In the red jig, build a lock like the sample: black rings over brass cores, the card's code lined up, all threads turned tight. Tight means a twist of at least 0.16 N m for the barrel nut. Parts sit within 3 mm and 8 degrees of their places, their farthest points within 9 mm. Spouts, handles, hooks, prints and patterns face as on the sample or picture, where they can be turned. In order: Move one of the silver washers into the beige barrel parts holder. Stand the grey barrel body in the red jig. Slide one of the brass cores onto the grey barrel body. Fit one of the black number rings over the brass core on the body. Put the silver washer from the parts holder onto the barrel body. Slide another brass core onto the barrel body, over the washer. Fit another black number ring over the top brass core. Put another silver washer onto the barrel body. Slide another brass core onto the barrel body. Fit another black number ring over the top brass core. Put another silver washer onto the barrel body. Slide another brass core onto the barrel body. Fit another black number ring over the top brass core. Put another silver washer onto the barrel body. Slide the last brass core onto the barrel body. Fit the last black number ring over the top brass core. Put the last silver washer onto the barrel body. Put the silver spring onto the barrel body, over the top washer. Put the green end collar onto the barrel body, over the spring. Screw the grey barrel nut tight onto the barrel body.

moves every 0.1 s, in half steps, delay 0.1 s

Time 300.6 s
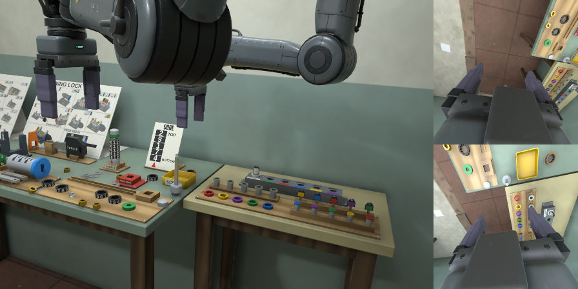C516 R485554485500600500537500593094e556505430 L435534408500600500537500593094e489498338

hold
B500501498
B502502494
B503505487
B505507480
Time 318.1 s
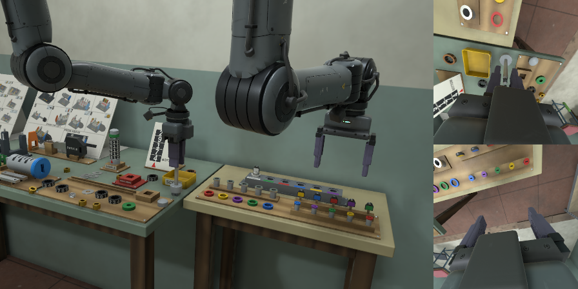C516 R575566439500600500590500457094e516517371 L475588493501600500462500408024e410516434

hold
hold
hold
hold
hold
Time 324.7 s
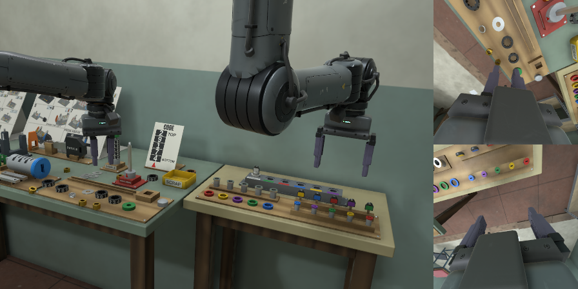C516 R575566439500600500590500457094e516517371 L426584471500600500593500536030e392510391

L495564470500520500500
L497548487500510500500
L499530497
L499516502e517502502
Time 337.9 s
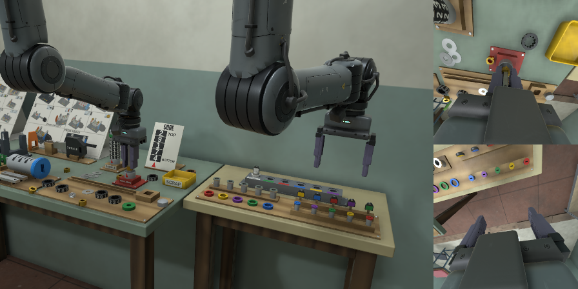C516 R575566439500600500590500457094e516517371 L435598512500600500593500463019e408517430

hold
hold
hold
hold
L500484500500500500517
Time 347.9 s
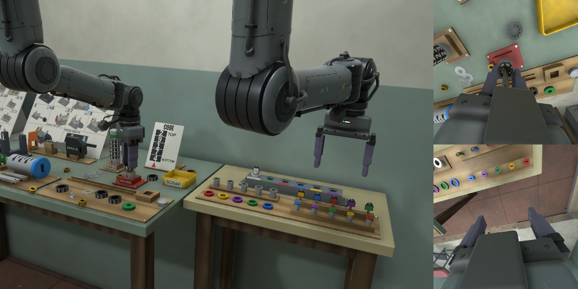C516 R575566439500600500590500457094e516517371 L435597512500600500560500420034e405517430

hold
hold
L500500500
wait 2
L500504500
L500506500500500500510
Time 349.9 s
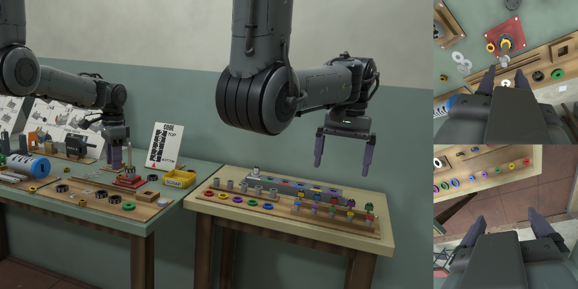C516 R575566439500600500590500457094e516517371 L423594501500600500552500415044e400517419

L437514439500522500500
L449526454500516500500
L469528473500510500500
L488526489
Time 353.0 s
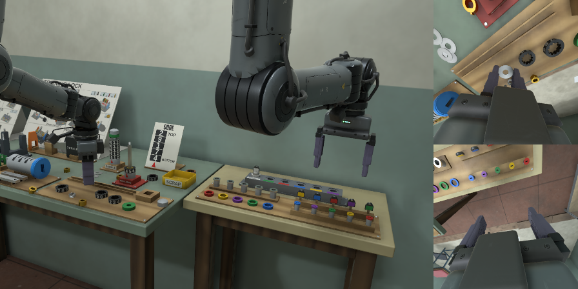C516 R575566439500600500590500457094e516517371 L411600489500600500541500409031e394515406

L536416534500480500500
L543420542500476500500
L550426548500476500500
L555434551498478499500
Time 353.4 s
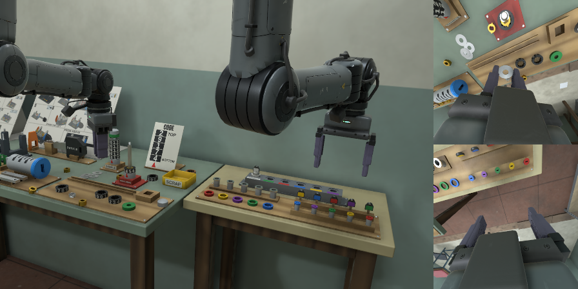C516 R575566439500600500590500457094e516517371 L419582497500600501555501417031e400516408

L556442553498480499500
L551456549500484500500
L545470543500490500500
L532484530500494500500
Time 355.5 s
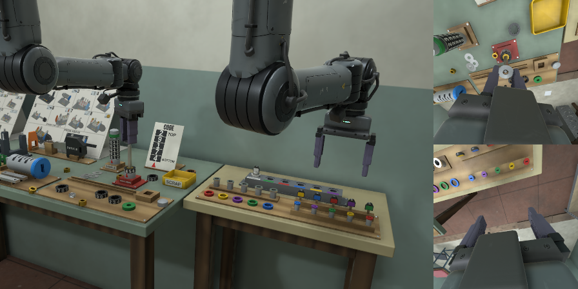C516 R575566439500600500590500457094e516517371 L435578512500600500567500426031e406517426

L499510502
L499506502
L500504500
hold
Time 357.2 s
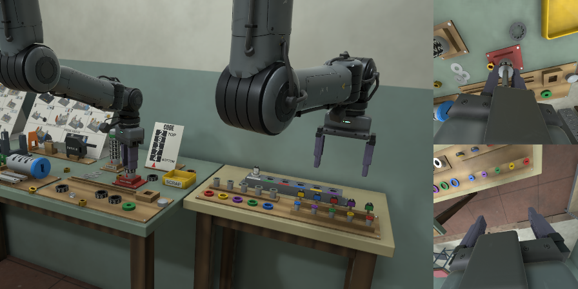C516 R575566439500600500590500457094e516517371 L435598512500600500567500426031e405517431

hold
hold
hold
hold
L496488495
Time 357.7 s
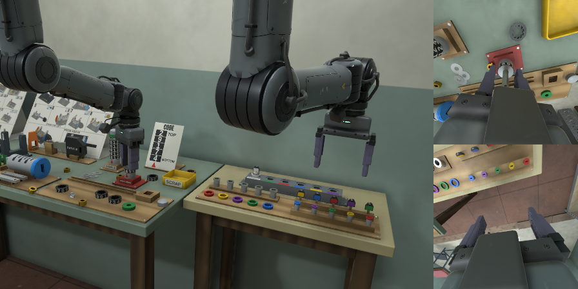C516 R575566439500600500590500457094e516517371 L435598512500600500567500426043e405517431

L490476488
L477472466500498500500
L465472442500494500487
L458478420500490500500
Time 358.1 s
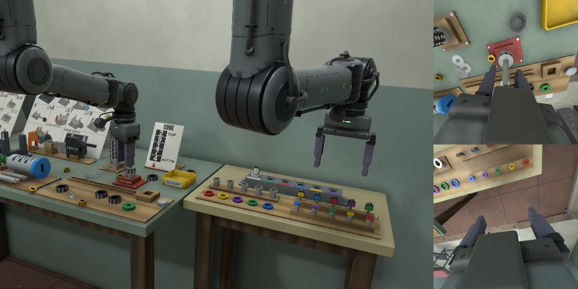C516 R575566439500600500590500457094e516517371 L431593507500600500568500427043e403517425

L455484412500486500500
L457492408500484500500
L460498407500484500500
L462510407500484500500
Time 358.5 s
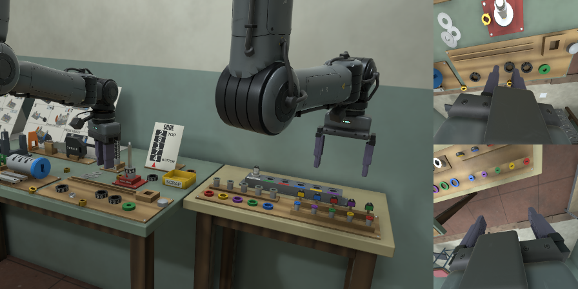C516 R575566439500600500590500457094e516517371 L422590487500600501576500435030e398515404

L464522412499486502500
L473536430499490502500
L482544452500492500500
L490540475
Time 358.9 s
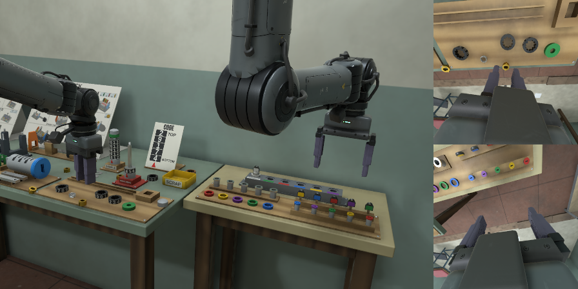C516 R575566439500600500590500457094e516517371 L415596470500600501582501442030e393509388

L496528491
L500514500
L500506500e509502500
L500502500e510502498
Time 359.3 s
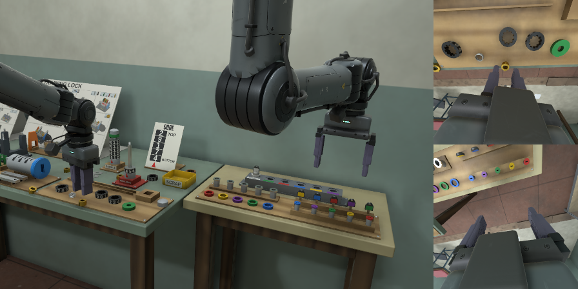C516 R575566439500600500590500457094e516517371 L414601467500600501582500443030e392509387

Le504500500
hold
hold
hold
L500510500500496500500
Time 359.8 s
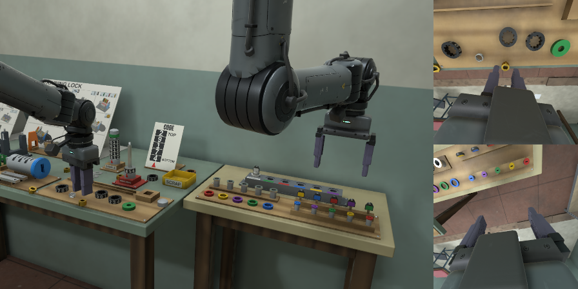C516 R575566439500600500590500457094e516517371 L414601467500600500582500443030e394509387

L498522499500494500500
L498530499498494499500
L498532499500494500500
L499526502
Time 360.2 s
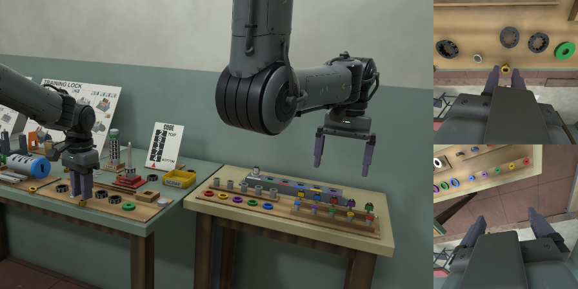C516 R575566439500600500590500457094e516517371 L414605467500600500584500446030e395510389

L498518499
L500510500
hold
hold
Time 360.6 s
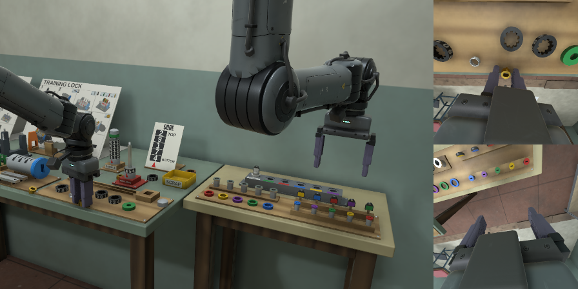C516 R575566439500600500590500457094e516517371 L414610467500600500585500447030e395510390

L500500500500500500471
hold
hold
hold
hold
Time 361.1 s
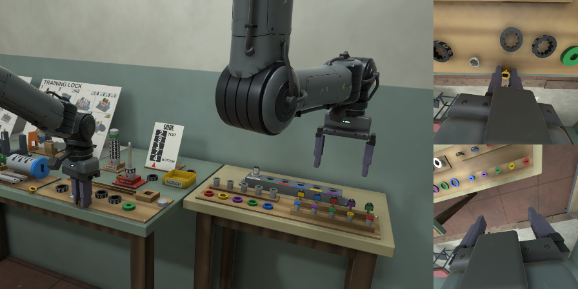C516 R575566439500600500590500457094e516517371 L414610467500600500585500447019e395510390

hold
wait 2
L500484500
L501464503
L507444513498498499500
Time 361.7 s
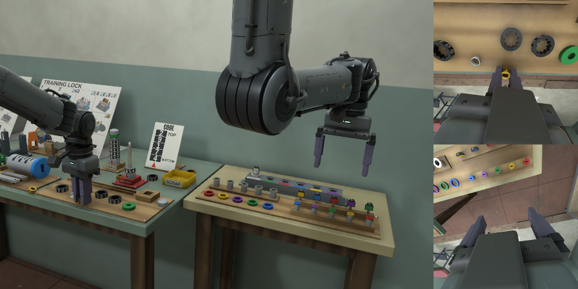C516 R575566439500600500590500457094e516517371 L414607468500600501585500447019e395510390

L513428527498496499500
L522422545500494500500
L527428557500492500500
L530436565500490500500
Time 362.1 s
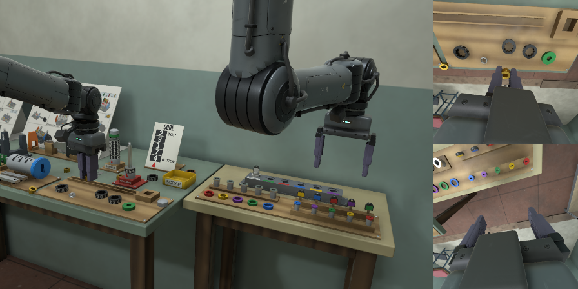C516 R575566439500600500590500457094e516517371 L417592475500600500587500451019e396510389

L533442571500490500500
L536448575500492500500
L537452577500492500500
L537458577500492500500
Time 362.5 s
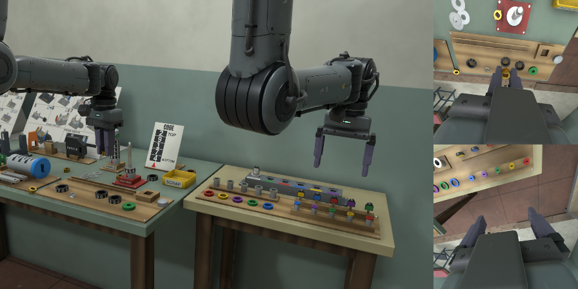C516 R575566439500600500590500457094e516517371 L425579491500600500590500457019e398514402

L539464578500492500500
L534474569500494500500
L528482559500496500500
L519492541
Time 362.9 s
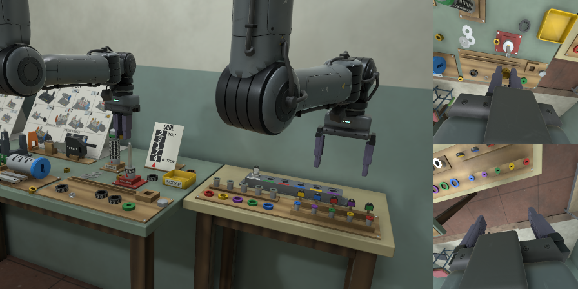C516 R575566439500600500590500457094e516517371 L433572507500600500592500462019e402517420

L513498527
L507500513
L503500504
hold
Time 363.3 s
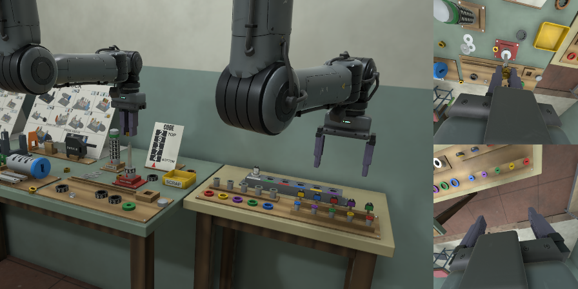C516 R575566439500600500590500457094e516517371 L435571512500600500593500462019e405517427

hold
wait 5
L500510500502498501500
L500522500503498504500
R500500500 L500526500
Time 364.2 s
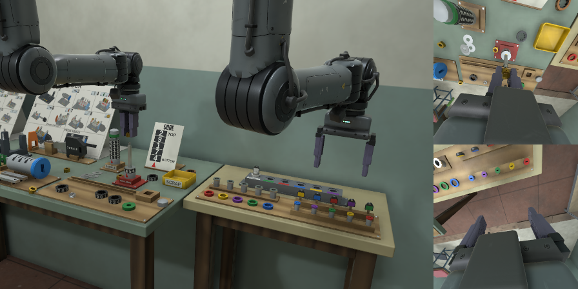C516 R575566439500600500590500457094e516517371 L435573512500600501593501463019e405517426

L500524500
L500518500
L500514500
L500508500
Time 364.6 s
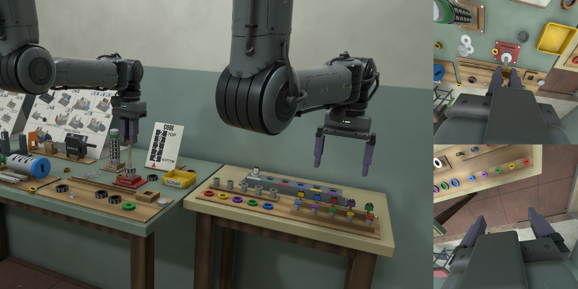C516 R575566439500600500590500457094e516517371 L435578512499600501593502463019e404517427

L500506500
L500506500
L500506500
hold
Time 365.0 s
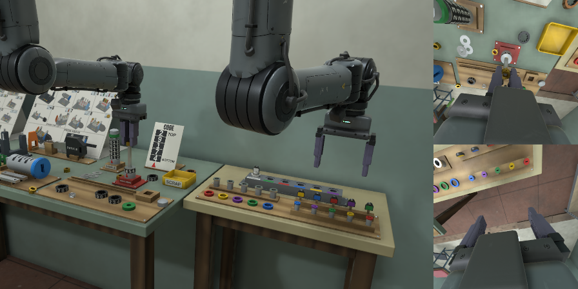C516 R575566439500600500590500457094e516517371 L435579512499600501593502463019e404517427

L500504500
hold
hold
hold
L500512500
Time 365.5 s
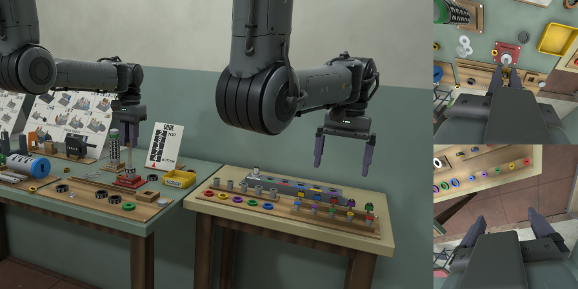C516 R575566439500600500590500457094e516517371 L435580512499600501593502463019e404517427

L500528500
L500544500
L500552500
L500552500
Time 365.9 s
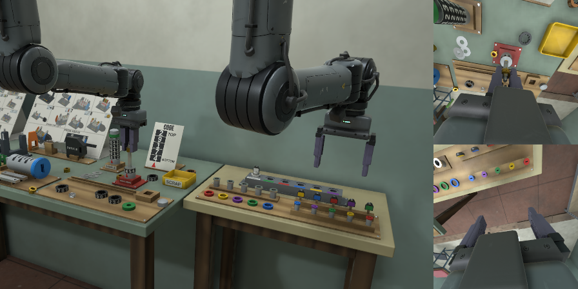C516 R575566439500600500590500457094e516517371 L435586512499600501593502463019e405517428

L500548500
L500536500
L500522500500500500510
L500510500500500500509
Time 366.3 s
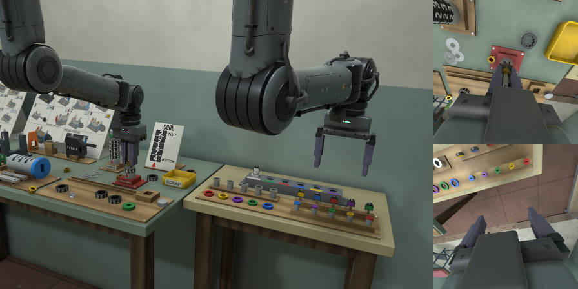C516 R575566439500600500590500457094e516517371 L435596512499600501593502463019e406517430

hold
L500500500
hold
hold
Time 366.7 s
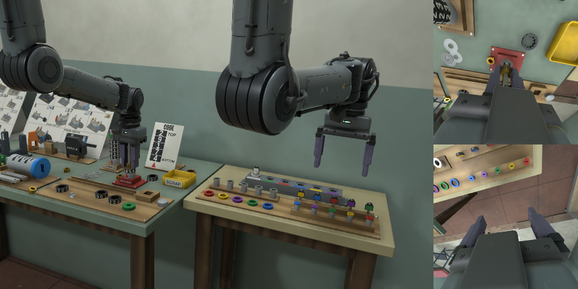C516 R575566439500600500590500457094e516517371 L435597512499600501593502463028e407517430

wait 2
L500482500500500500517
L500460500
L500434500
L501412498
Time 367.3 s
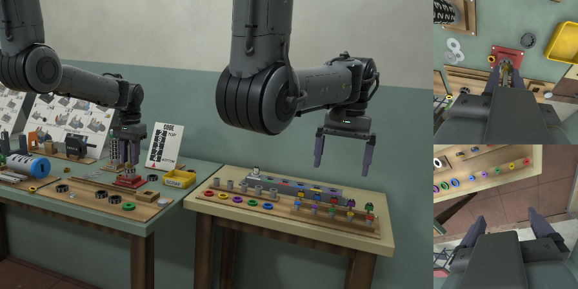C516 R575566439500600500590500457094e516517371 L435593512499600501593502463028e406517429

L501408498500498500500
L497416496498496499500
L475442487
L448470474500498500500
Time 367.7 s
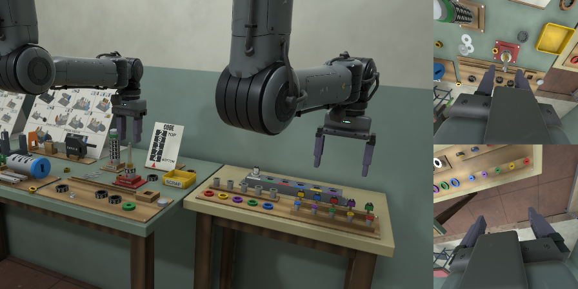C516 R575566439500600500590500457094e516517371 L435574512499600501593501464045e404517426

L424496459500496500500
L412510453498496499500
L411522454498496499500
L412532457500496500500
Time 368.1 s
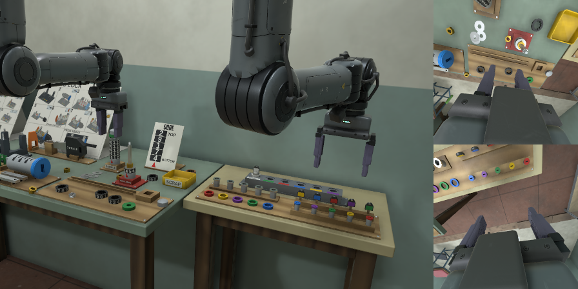C516 R575566439500600500590500457094e516517371 L420571504500600501594500467045e401517415

L415542456500496500500
L418552458
L429564464499496502500
L439574469
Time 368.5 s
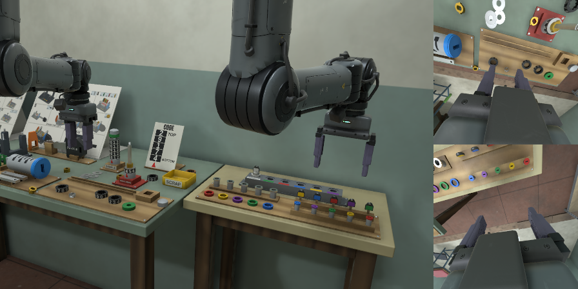C516 R575566439500600500590500457094e516517371 L401580494501600500595500469045e405515404

L455576477500498500500
L473570486
L488552496
L496532500
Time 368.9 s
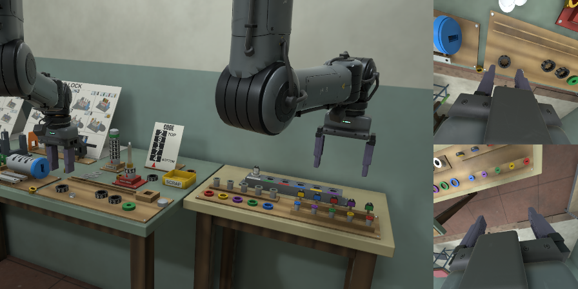C516 R575566439500600500590500457094e516517371 L391597489501600500596499471045e407515404

L500516500
L500506500
hold
hold
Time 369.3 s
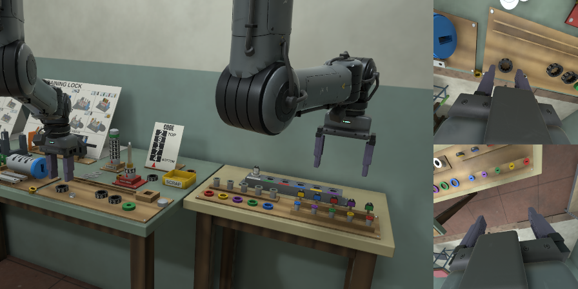C516 R575566439500600500590500457094e516517371 L390601489500600500596500471045e407515405

hold
L500510500
L500522500
L500530500
L500532500
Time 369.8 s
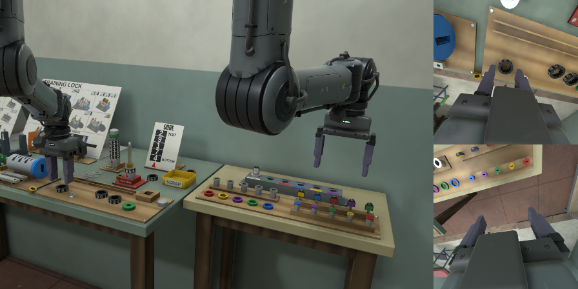C516 R575566439500600500590500457094e516517371 L390604489500600500596500471045e406515406

L500526500
L500518500
L500510500
hold
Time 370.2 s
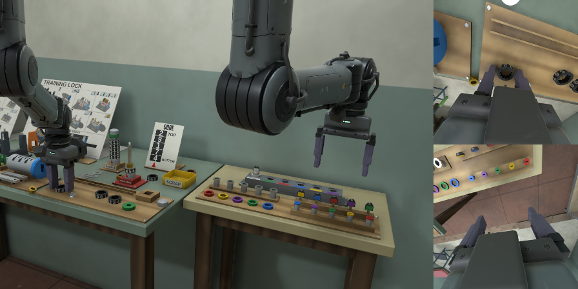C516 R575566439500600500590500457094e516517371 L390610489500600500596500471045e406516408

L500500500
L500500500500498500460
L500500500500498500460
L500500500500500500460
hold
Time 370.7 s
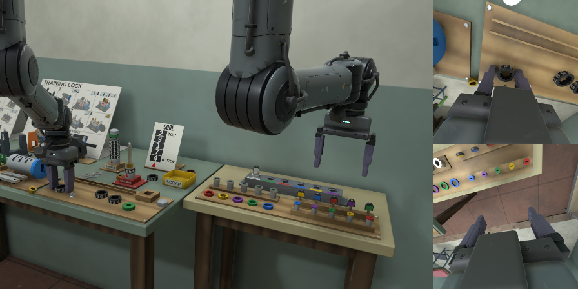C516 R575566439500600500590500457094e516517371 L390610489500600500596500472045e406516408

L500500500500500500490
L500500500500500500490
L500500500500500500490
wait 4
L500484500
L504464502
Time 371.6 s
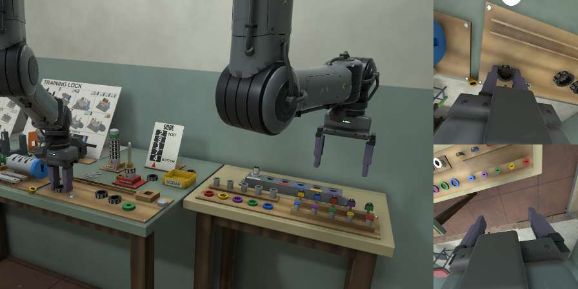C516 R575566439500600500590500457094e516517371 L390610489500600500596500471035e406516408

L512442506500504500500
L525424513500508500500
L539420520500510500500
L553426527500514500500
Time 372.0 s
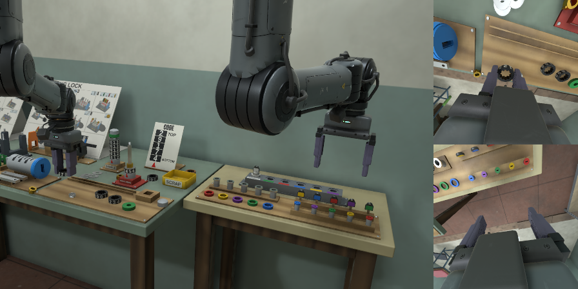C516 R575566439500600500590500457094e516517371 L394595491500600501595500468035e406515405

L563434535500516500500
L571442536498516499500
L577450539498516499500
L579456543500516500500
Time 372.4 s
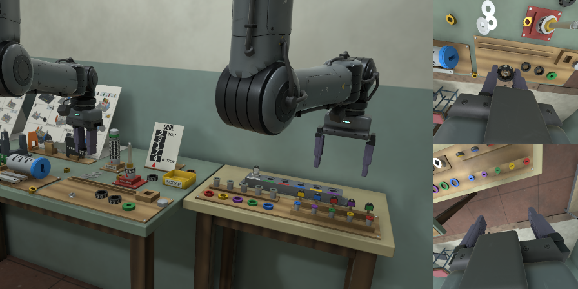C516 R575566439500600500590500457094e516517371 L409581498500600500590500457035e403516407

L581464544500516500500
L580474541500514500500
L573484537501510498500
L561492531501506498500
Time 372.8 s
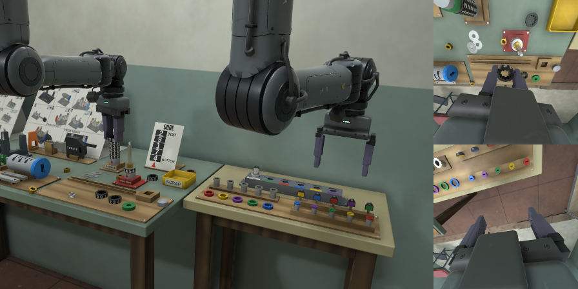C516 R575566439500600500590500457094e516517371 L427574508499600500585501447035e402517419

L543500522
L527504514500502500500
L512504506
L504502502
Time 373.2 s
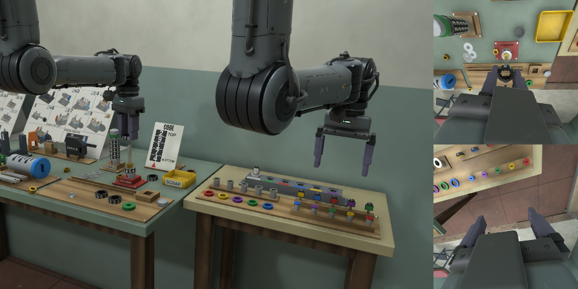C516 R575566439500600500590500457094e516517371 L435574512500600500583500445035e405517426

hold
hold
L501516498
L501536498
L501550498
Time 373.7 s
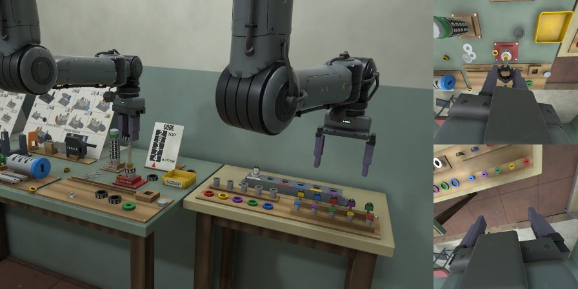C516 R575566439500600500590500457094e516517371 L435576512500600500583500445035e405517426

L502554501
L500544500
L500528500
L498514499
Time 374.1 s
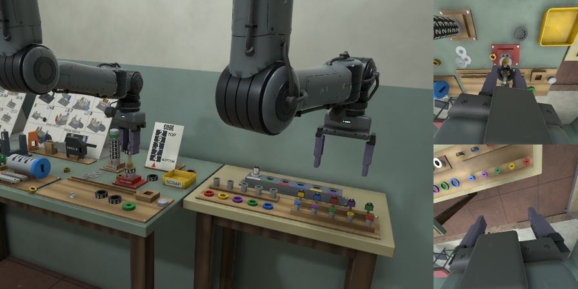C516 R575566439500600500590500457094e516517371 L435586512500600500583500445035e406517427

hold
L500502500
hold
hold
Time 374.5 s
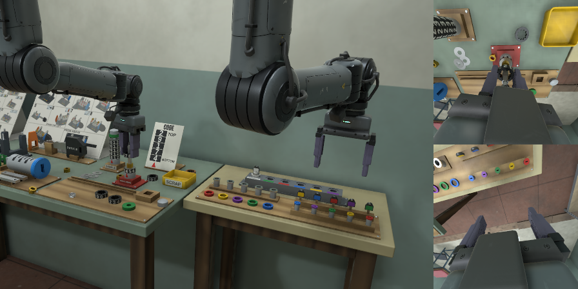C516 R575566439500600500590500457094e516517371 L435588512500600500583500445035e406517428

hold
hold
L500510500500498500500
L500522500
L500526500
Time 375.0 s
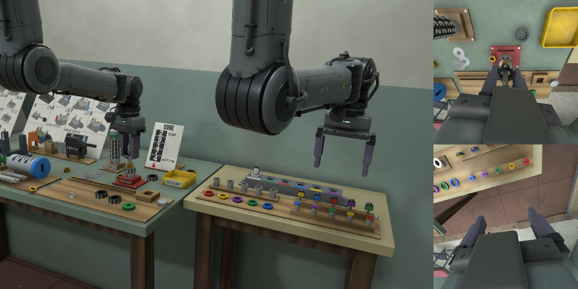C516 R575566439500600500590500457094e516517371 L435590512500600500584500445035e406517428

L500524500
L500516500
L501508503
L501504503
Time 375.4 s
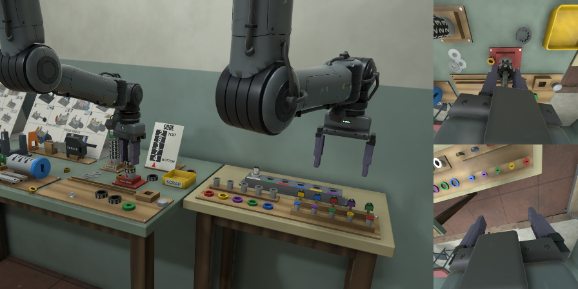C516 R575566439500600500590500457094e516517371 L435594512500600500584500445035e406517429

L500504500
hold
hold
hold
L500510500
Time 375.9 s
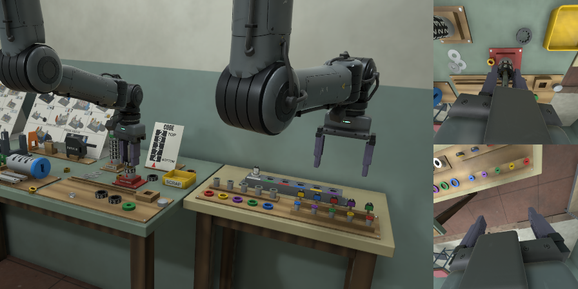C516 R575566439500600500590500457094e516517371 L435595512500600500584500445035e406517429

L500518500500500500510
L500512500500500500509
hold
hold
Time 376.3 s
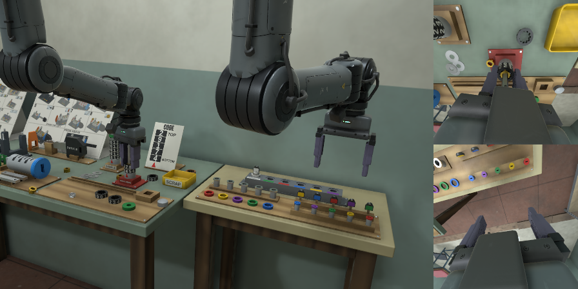C516 R575566439500600500590500457094e516517371 L435598512500600500584500445035e407517430

hold
hold
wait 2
L500482500
L498464499
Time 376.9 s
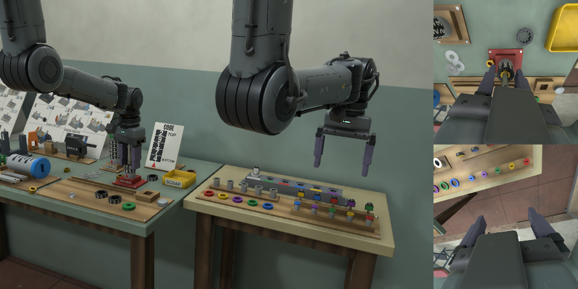C516 R575566439500600500590500457094e516517371 L435597512500600500584500445044e407517430

L492458489500498500500
L480456478500496500500
L456450475500492500500
L435446482500488500497
